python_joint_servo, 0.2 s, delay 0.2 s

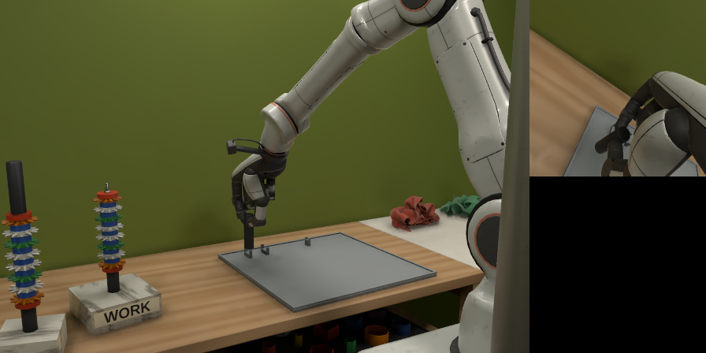R joints -10 20 105 -22 22 18, 702 112 107, 0 2 -100, 100 0 0, 7, tips 24 45 154, 26 83 157, 9 64 89, -14 60 80, -31 59 73. Torso joints 460. Base. Camera -384 588 448, 89 -42 -19, -43 -90 -1
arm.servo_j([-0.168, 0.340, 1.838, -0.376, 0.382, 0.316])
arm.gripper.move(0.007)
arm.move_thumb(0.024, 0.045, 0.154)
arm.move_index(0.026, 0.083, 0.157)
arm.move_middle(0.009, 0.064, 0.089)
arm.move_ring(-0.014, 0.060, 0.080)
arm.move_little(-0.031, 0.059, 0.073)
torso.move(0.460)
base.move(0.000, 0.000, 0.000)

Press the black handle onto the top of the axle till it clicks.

arm.servo_j([-0.309, 0.324, 1.809, -0.278, 0.429, 0.168])
arm.gripper.move(0.000)
arm.move_thumb(0.025, 0.053, 0.151)
arm.move_index(0.027, 0.073, 0.152)
arm.move_ring(-0.015, 0.060, 0.080)
arm.move_little(-0.030, 0.059, 0.072)
